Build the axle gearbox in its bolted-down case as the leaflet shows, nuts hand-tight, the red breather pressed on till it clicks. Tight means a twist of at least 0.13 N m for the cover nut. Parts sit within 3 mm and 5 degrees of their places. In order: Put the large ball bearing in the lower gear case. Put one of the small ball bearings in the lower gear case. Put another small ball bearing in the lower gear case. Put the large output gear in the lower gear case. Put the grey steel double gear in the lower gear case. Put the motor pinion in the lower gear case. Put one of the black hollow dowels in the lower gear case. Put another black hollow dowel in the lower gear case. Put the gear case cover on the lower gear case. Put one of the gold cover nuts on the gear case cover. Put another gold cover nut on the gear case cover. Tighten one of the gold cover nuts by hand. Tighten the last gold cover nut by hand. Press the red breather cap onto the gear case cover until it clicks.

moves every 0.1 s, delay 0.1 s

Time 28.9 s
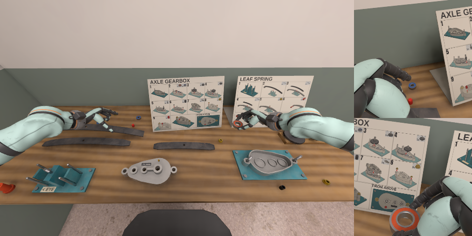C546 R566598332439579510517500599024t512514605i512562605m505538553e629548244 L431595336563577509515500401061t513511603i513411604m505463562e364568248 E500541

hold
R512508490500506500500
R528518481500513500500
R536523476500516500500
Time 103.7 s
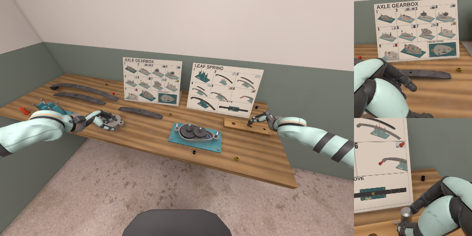C546 R594616354454574549573499569003t513527604i514548606m506537554e626567249 L431598335563577510515500401025t513487604i513435606m505464562e363554248 E500541

R444498495500490501500e491514513
R444499495500490501500e489515516
R445498494500489500500
R445499492500489500500
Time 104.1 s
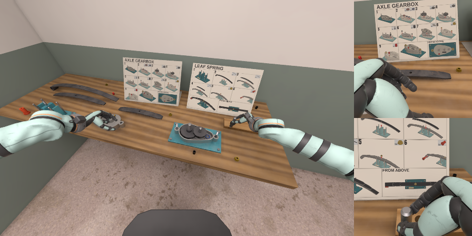C546 R569616352447574542561499579003t513527604i514548606m506537554e621574256 L431598335563577510515500401025t513487604i513435606m505464562e363554248 E500541

R446499488500489500500
R449498485500489500500
R459499480500491500500e491508509
R470499479499493500500
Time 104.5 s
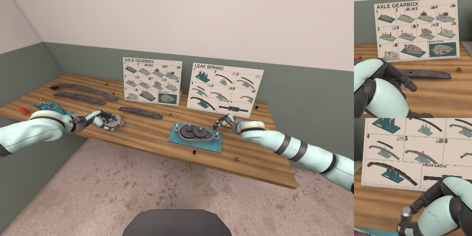C546 R547616346442574533549499587003t513527604i513548606m506537554e616580261 L431598334563577510515500401025t513487604i513435606m505464562e363554248 E500541

R484499486499495500500
hold
hold
R501498499500500501500
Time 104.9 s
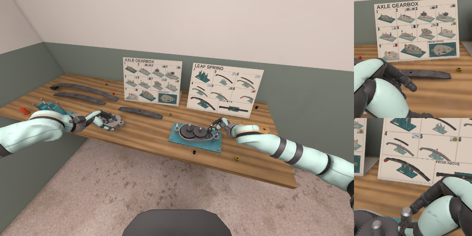C546 R543617343440574530545500589003t513527604i513548606m506537554e616580261 L431598335563577510515500401025t513487604i513435606m505464562e363554248 E500541

R501499499
R500503500500500499500
R500507501
R500510500500500499500
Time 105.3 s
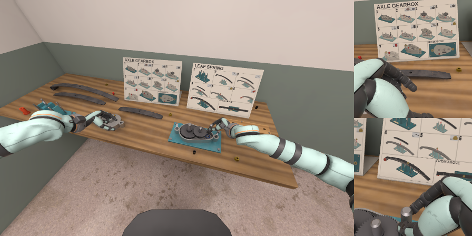C546 R543619344441575530545500589003t513527604i513548606m506537554e615581262 L431598335563577510515500401025t513487604i513435606m505464562e363554248 E500541

R500512499
R501507499
hold
hold
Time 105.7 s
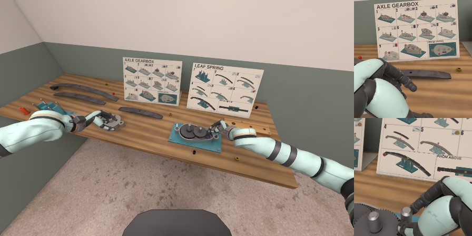C546 R543622344441575530545500589003t513527604i513548606m506537554e614583261 L431598335563577510515500401025t513487604i513435606m505464562e363554248 E500541

hold
R500499499
R500500499
R500502499
R500504499
R500505499
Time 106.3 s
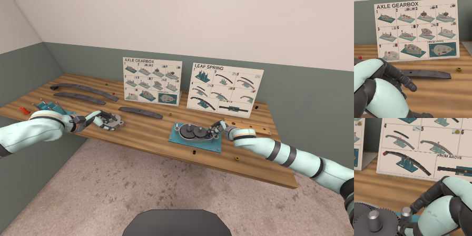C546 R543624344441575530545500589003t513527604i513548606m506537554e614585261 L431598335563577510515500401025t513487604i513435606m505464562e363554248 E500541

R501504499
R501502499
hold
hold
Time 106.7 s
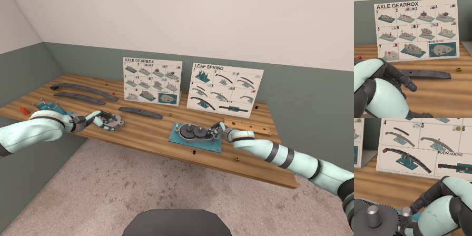C546 R543626344441575530545500589003t513527604i513548606m506537554e614585260 L431598335563577510515500401025t513487604i513435606m505464562e363554248 E500541

R500499499500498500500t503513496i502487495m500501499
R500499500500496500500t501504499i501495499m500500499
R501498500500495500500t500499500i500501500m500499500
R501498499500496500500t499499500i500501500m500499501
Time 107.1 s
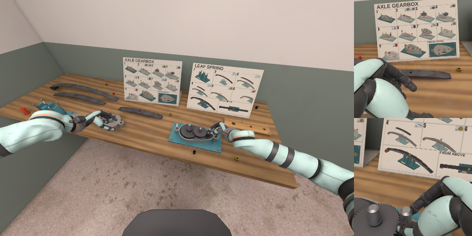C546 R543626344440575528541499591005t514526604i513549606m506537553e614584261 L431598335563577510515500401025t513487604i513435606m505464562e363554248 E500541

Rt500498500i500502500
R500499499500499500500t500498500i500502500
Rt500495500i499507499m500500501
Ri499506499m500500503
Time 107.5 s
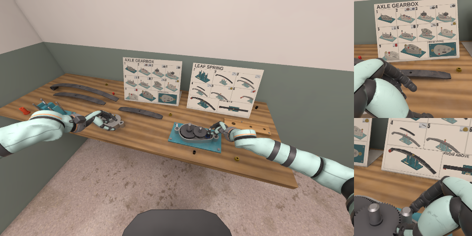C546 R543626344439575526538500592008t513524605i513552606m506537554e615583261 L431598335563577510515500401025t513487604i513435606m505464562e363554248 E500541

Rt499499500m500500503
R502497499t499500500
R507490496t500498500i500504500m500500505
R512483492i500503500
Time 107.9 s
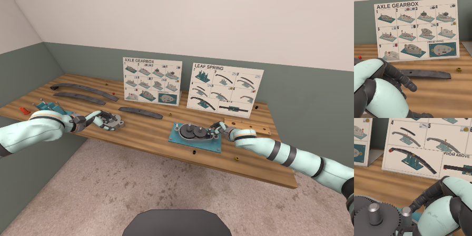C546 R543625344439575526538500592013t513521605i513557605m506537557e616581260 L431598335563577510515500401025t513487604i513435606m505464562e363554248 E500541

R510478482501503499500m500500504e513484490
R503479471501506498500
R487496464499507498500
R473514462498506498500
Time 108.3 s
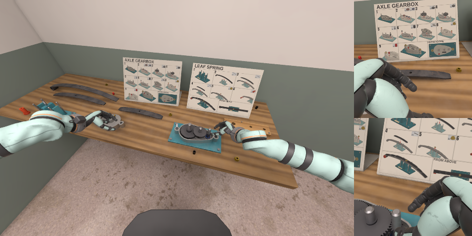C546 R545618334443576530544498590017t513519605i513560605m506536562e619580255 L431598335563577510515500401025t513487604i513435606m505464562e363554248 E500541

R467522466499505499500
R467525472499505499500e473543497
R471523477498504499500e474535498
R479518483499503499500e479526496
